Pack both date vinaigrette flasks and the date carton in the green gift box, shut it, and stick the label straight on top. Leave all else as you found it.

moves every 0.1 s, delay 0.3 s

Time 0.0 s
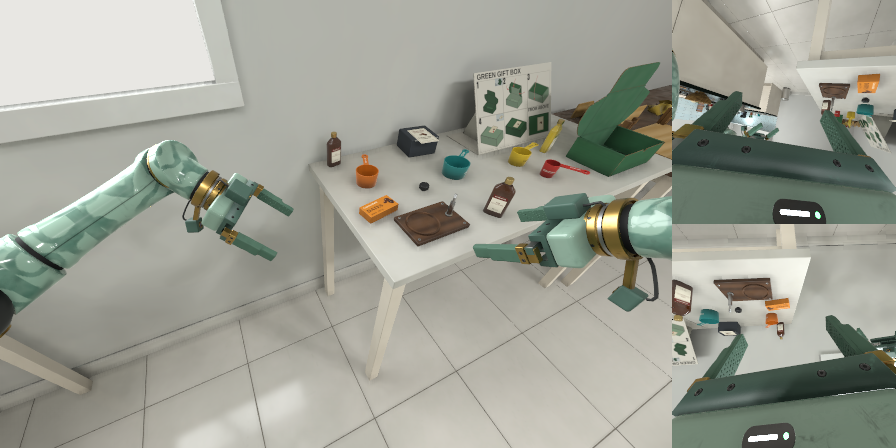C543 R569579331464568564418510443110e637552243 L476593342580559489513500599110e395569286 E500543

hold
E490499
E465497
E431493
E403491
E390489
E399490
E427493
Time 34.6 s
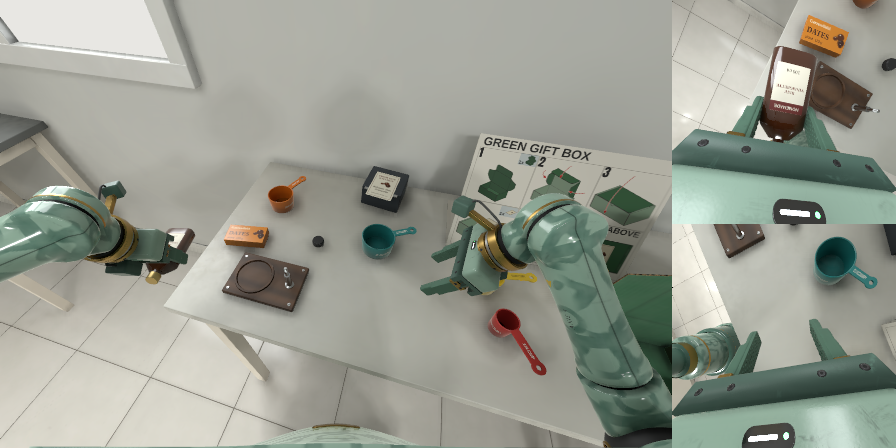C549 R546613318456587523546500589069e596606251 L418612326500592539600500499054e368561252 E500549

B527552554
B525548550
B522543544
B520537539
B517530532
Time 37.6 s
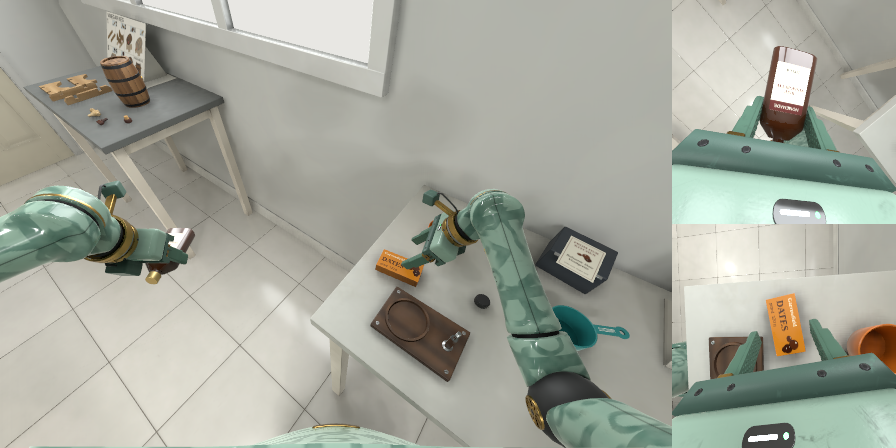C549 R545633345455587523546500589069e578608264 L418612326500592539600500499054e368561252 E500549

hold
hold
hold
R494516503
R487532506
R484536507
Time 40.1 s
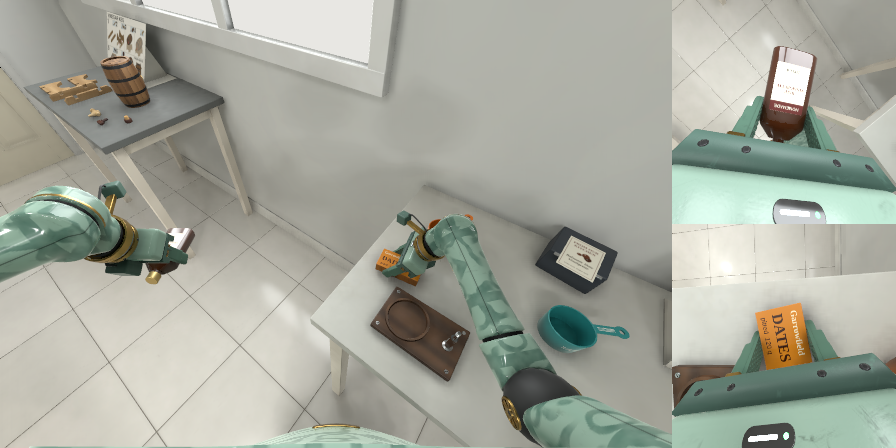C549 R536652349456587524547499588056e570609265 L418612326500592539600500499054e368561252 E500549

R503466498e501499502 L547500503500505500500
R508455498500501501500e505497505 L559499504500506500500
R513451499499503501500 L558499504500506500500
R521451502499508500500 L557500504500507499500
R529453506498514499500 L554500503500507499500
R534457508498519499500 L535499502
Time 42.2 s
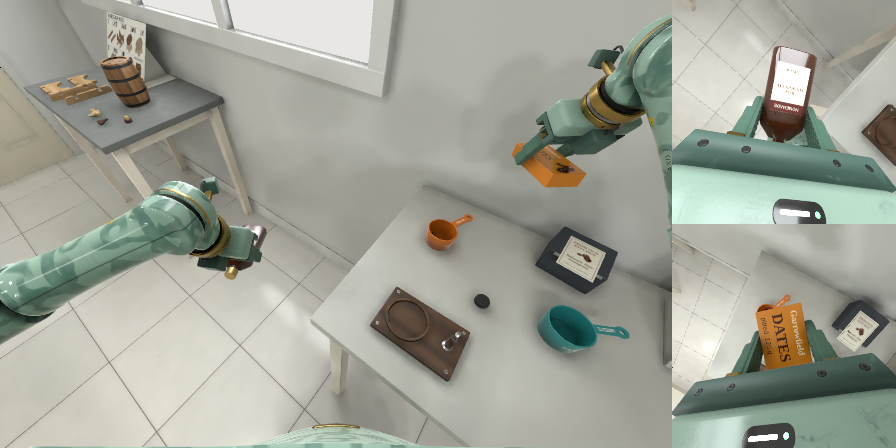C549 R597573357500592540600500501056e612571282 L455613328506592539599500486054e388578275 E500549

R500499500500500500500
hold
hold
B499499500
B498497499
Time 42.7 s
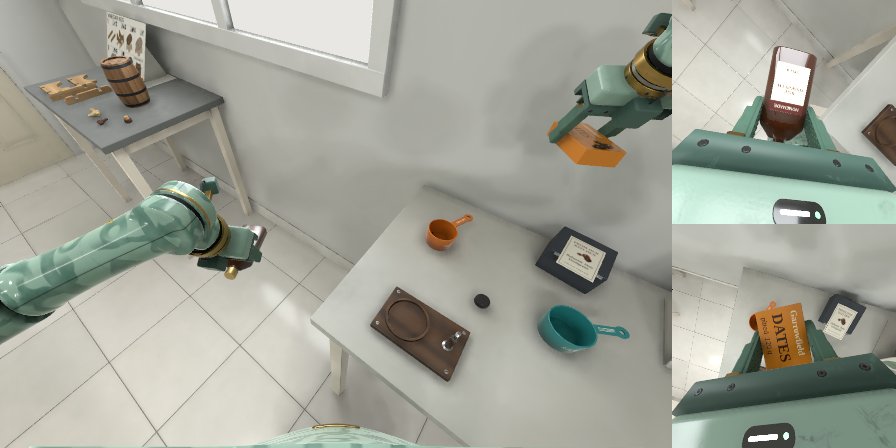C549 R605565357506592539599500485056e619558281 L455613328506592539599500486054e388578275 E500549

B497494498
B496492497
B495489496
B493487494
B491484494
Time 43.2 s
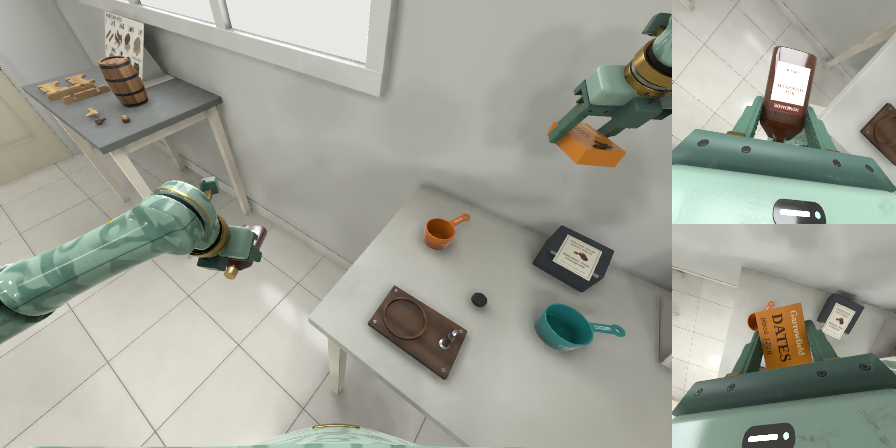C549 R605565357506592539599500485056e619558281 L455613328506592539599500486054e388578275 E500549

B490482493
B489480492
B488478491
B487475491
B486473490
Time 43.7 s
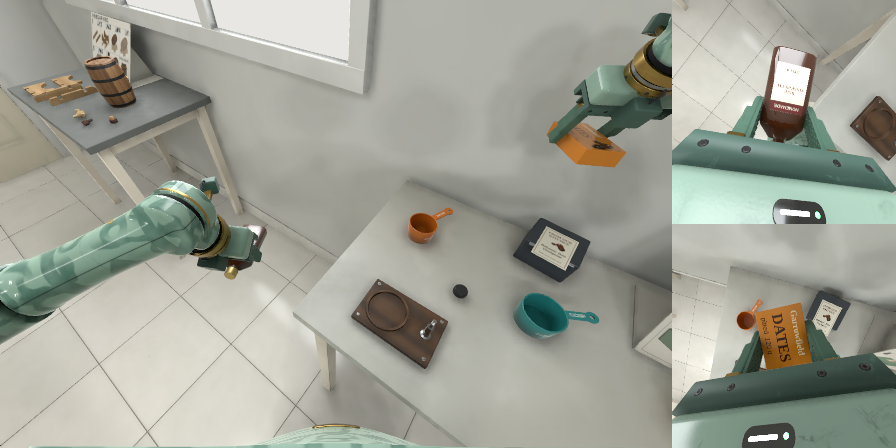C549 R605565357506592539599500486056e618558282 L455613328506592539599500486054e387578275 E500549

B485471489
B484469488
B483468487
B481466487
B480464486
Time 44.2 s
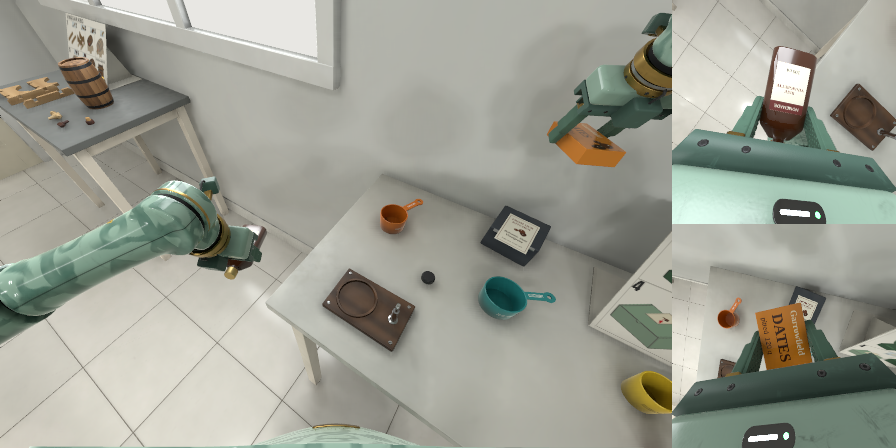C549 R605565357506592539599500486056e617558282 L455613328506592539599500486054e386578275 E500549

B480462485
B479461485
B478460485
B478459484
B477457483
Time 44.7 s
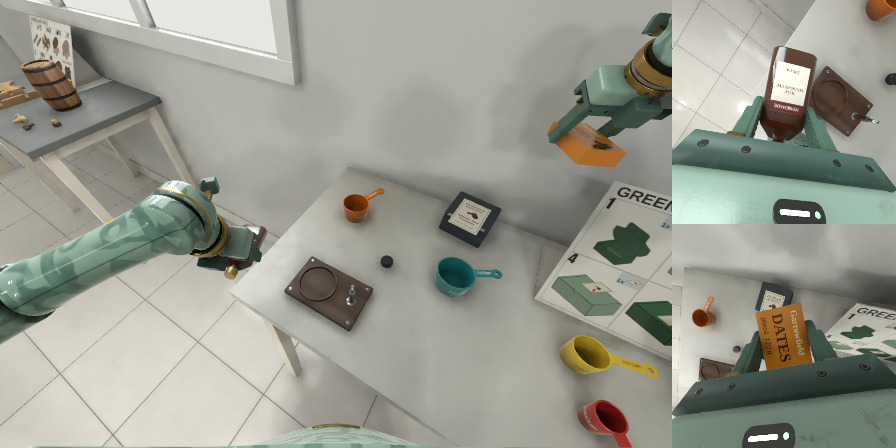C549 R605565357506592539599500486056e616558283 L455613328506592539599500486054e386578276 E500549

B476456483
B476456483
B476455482
B475454482
B475453482
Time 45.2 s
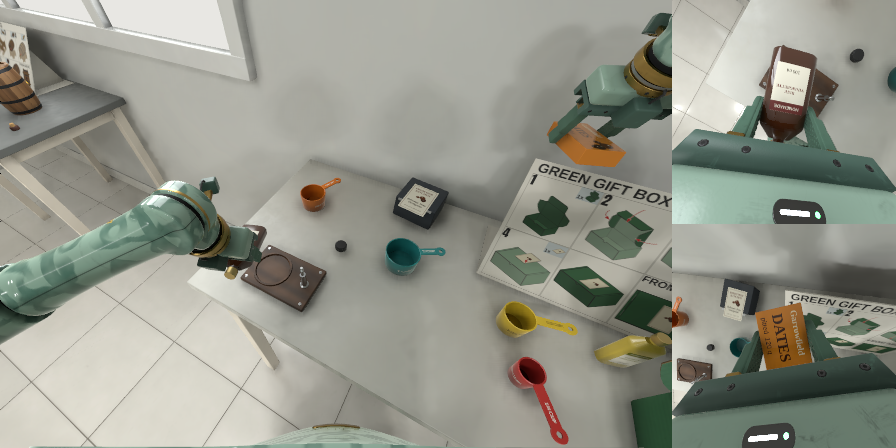C549 R605565357506592539599500486056e616558283 L454613328506592539599500486054e385578275 E500549

B475454482
B475454482
B474453482
B475453482
B475453482
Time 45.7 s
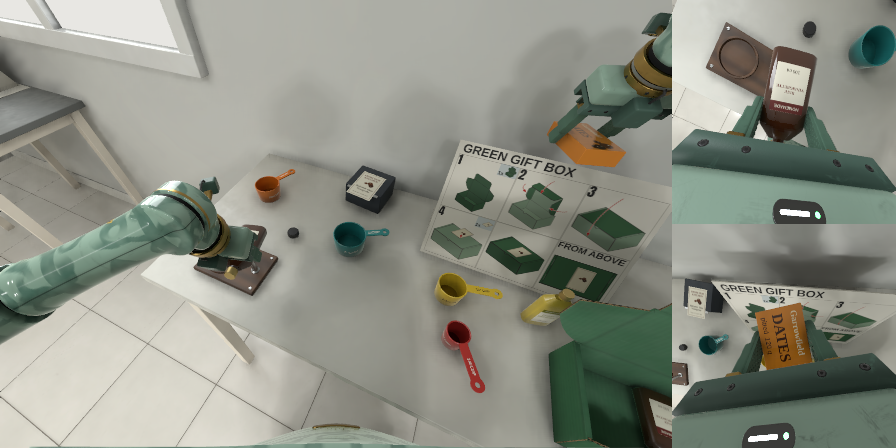C549 R605565357506592539599500486056e616558283 L454613328506592539599500486054e385578275 E500549

B475454482
B475455482
B475455483
B476455483
B476456483
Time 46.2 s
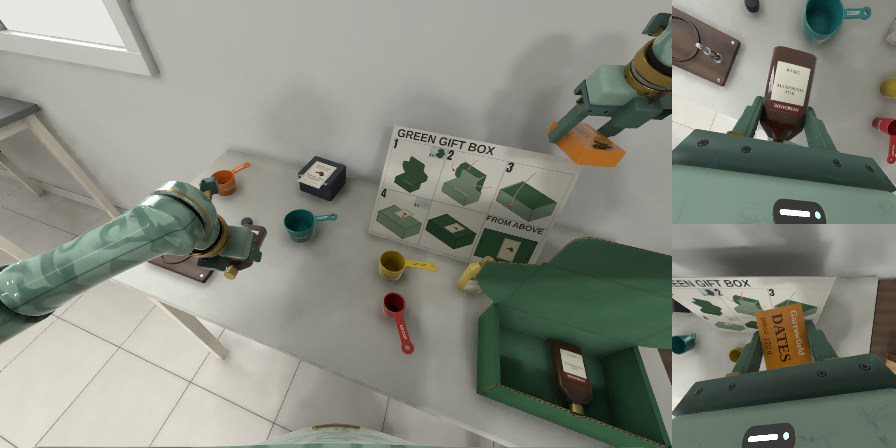C549 R605565357506592539599500486056e616558283 L454613328506592539599500486054e385578275 E500549

B477457483
B477458484
B478460485
B479461485
B480462485
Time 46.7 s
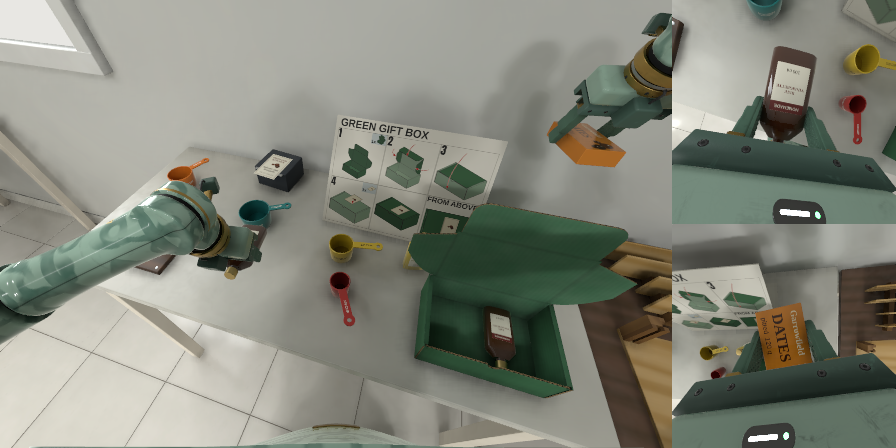C549 R605565357506592539599500486056e616558283 L454613328506592539599500486054e385578276 E500549

B481464486
B482466487
B482467487
B483469488
B484470489
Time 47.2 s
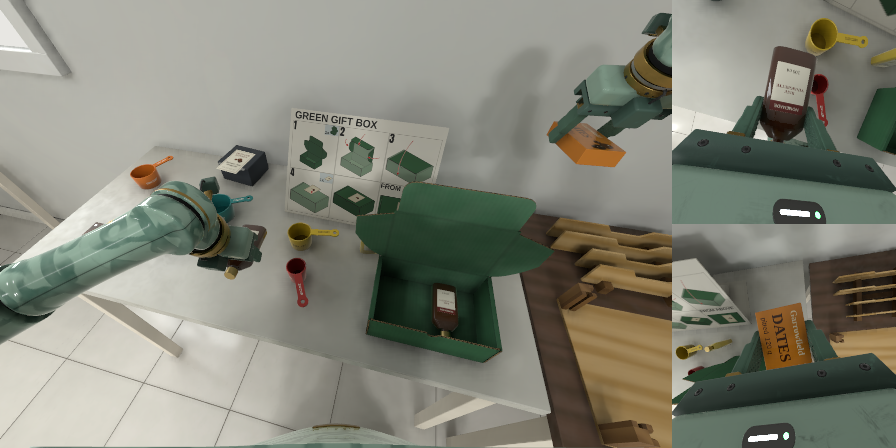C549 R605565357506592539599500486056e616558282 L454613328506592539599500486054e386578275 E500549

B485473489
B487475490
B488477491
B489479492
B490482493
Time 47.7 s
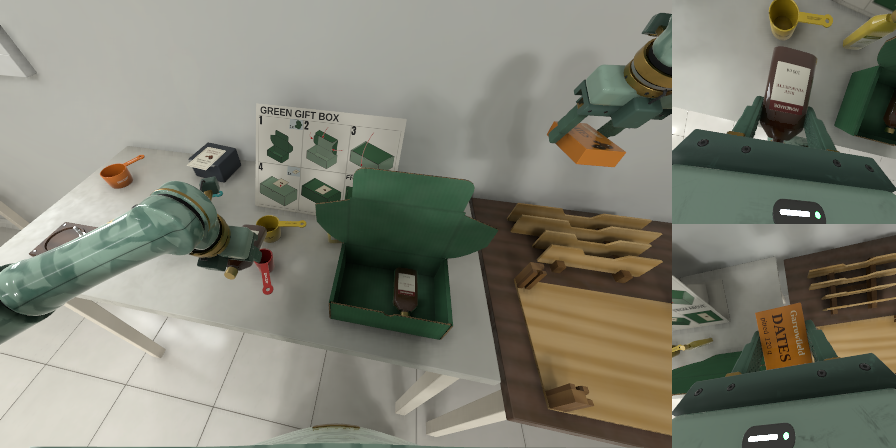C549 R605565357506592539599500486056e617558282 L454613328506592539599500486054e386578275 E500549

B492484494
B493486495
B494489496
B495491497
B496493497
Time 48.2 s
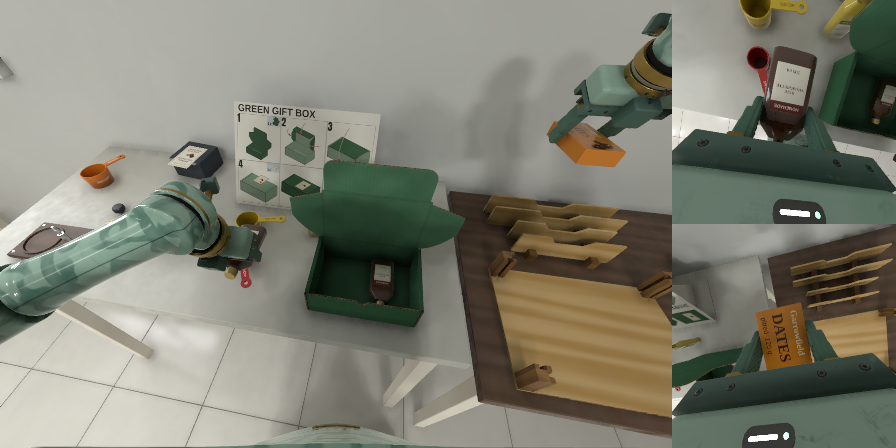C549 R605565357506592539599500486056e618558282 L454613328506592539599500486054e387578275 E500549

hold
hold
hold
L522499497
L546498494
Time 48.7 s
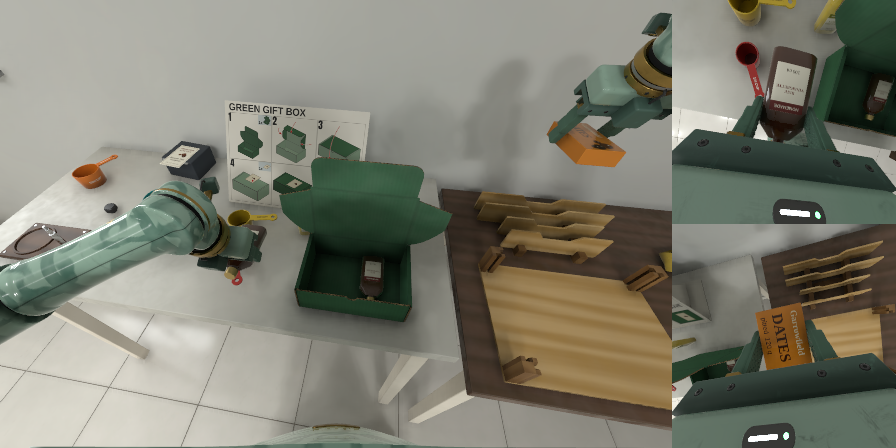C549 R605565357506592539599500486056e618558281 L454612328505592539599500486054e388578275 E500549

L558497494
L557497494500501500500
L556497493
L555497493500501499500e551504522
L556497493e552503518
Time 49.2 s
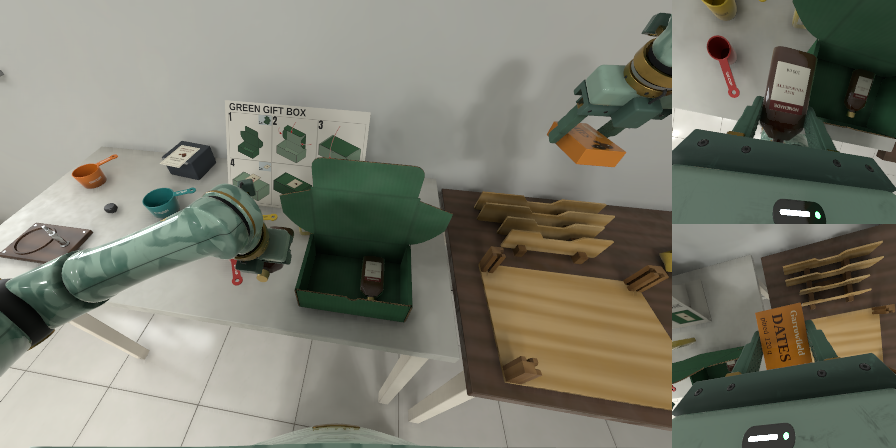C549 R605565357506592539599500485056e619558281 L472612327505592539599500486054e399581284 E500549

L553497494e549501514
L534497496
hold
L499499499
hold
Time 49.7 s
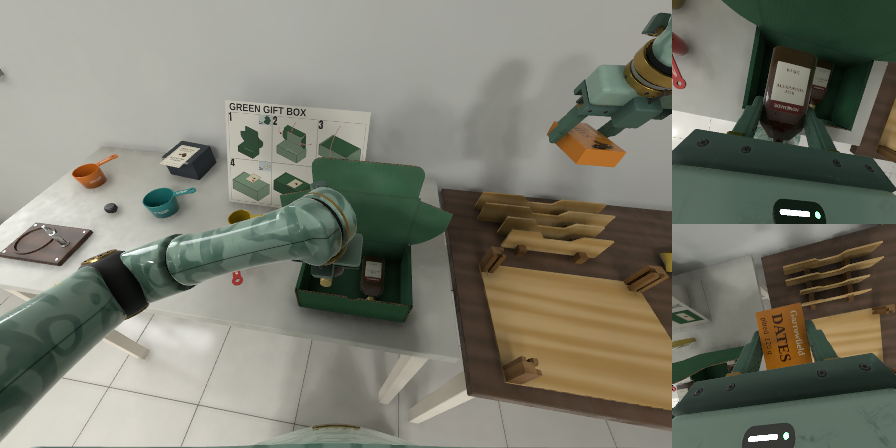C549 R605565357506592539599500485056e619558281 L500611324506592538599500485054e426582295 E500549

L500499499500501500500
hold
L500509508503500500500
L501525522506500499500
L502538529508501499500
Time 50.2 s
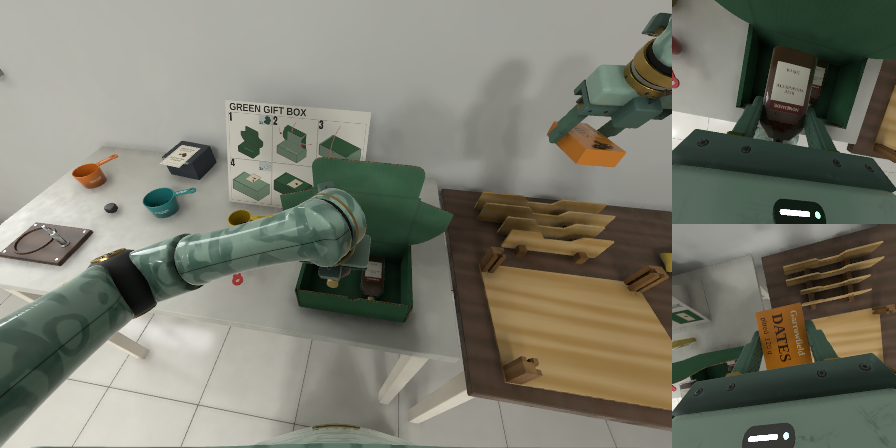C549 R605565357506592539599500486056e619558281 L502611323507592538599500484054e429582296 E500549

L502544528509501499500
L502546520507501499500
L501551511e498510491
L500548504e500508492
L499541502e501508492
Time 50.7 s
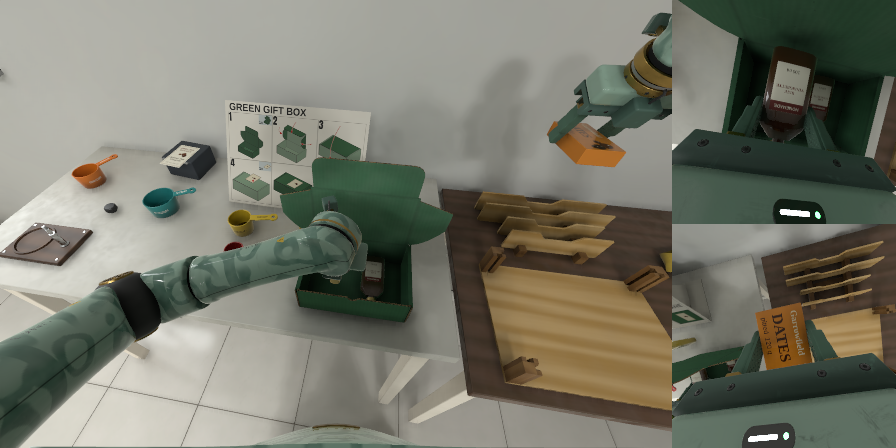C549 R605565357506592539599500486056e619558281 L503628335507588548599501484054e429589291 E500549

L499531500e502506494
L500523499
L500515499500500500511
hold
hold
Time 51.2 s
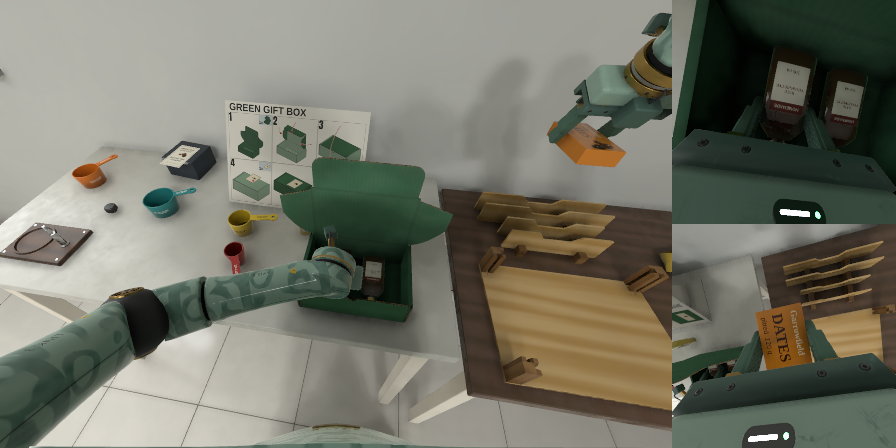C549 R605565357506592539599500486056e619558281 L503649337508587549599501483054e430593287 E500549

hold
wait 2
R484507487 L499484497
R468515474 L499467495
R460518468 L499454493
R459519468e506506489 L498451490e493491508
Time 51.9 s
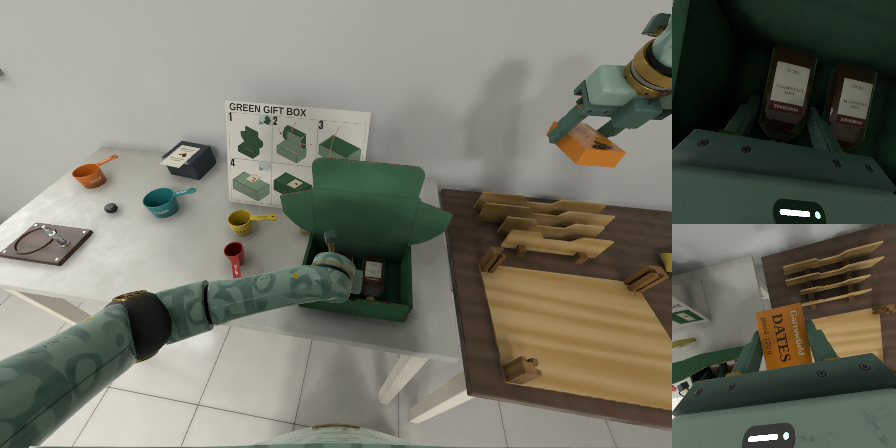C549 R604565357506592539599500485056e619558281 L503651337508587549599500483065e431594286 E500549

R458520471e502507494 L495452489500503500500
R458521474e498506499 L490458488500509500492
R456521475e495506504 L478469486499520500500
R455521476e491507508 L466481483499530501493
R454520479e487508513 L459488480499536501500
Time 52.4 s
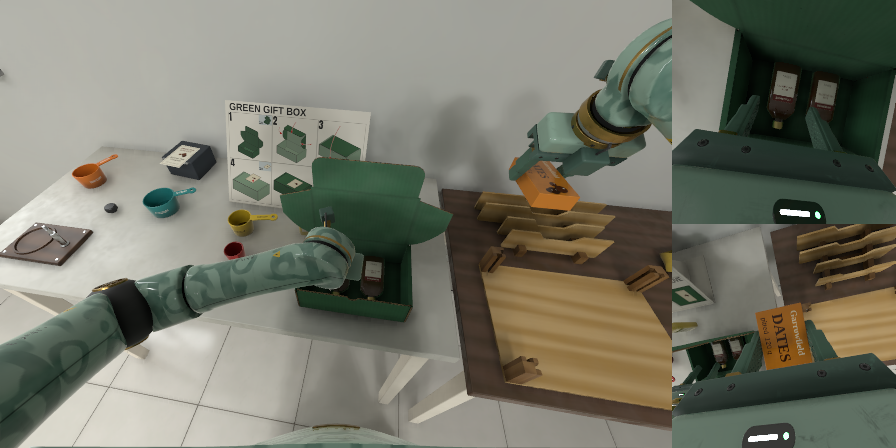C549 R583575342506592540599500485056e622561275 L501628332510587549598500480061e426591289 E500549

R454521481e483509516 L456489478499538500494
R454522484e478510520 L455490476499537500500
R454521486e474511521 L455490474499536500494
R453521489e471510522 L455490473499535500500
R453522492e470504523 L454490474499534500500
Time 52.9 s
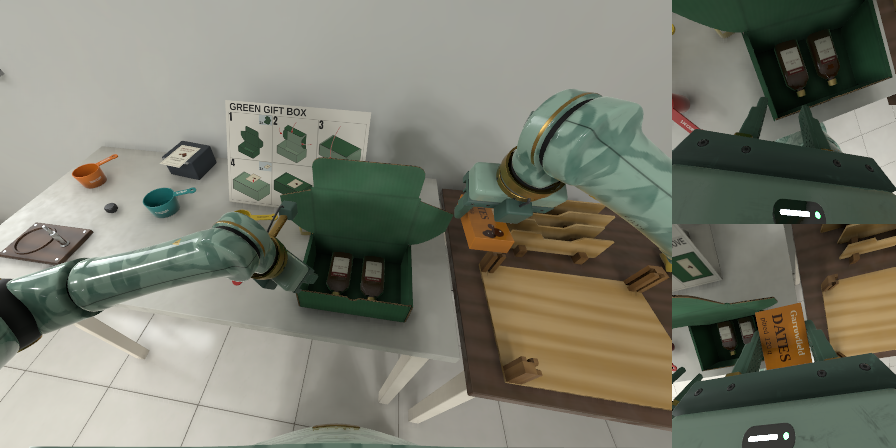C549 R560587331506592539599499485056e617565280 L483619322534588535571501430044e398580283 E500549

R453523494 L453490474499533500500
R453523497500500501500 L452491474499532500500
R453522500 L451491474499531500500
R452522503e455519512 L454492476499529500497
R452522506e453521507 L471494485499519500500
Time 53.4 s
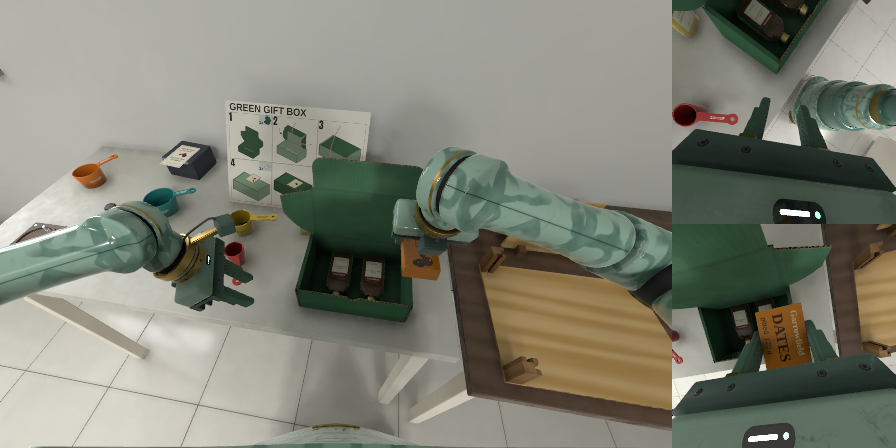C549 R535600327507592539599499485056e601570291 L458615309546588508518500402038e374564266 E500549

R456521508500500500500e457519503
R473512506 L499499499
R491504502500500501500
hold
hold
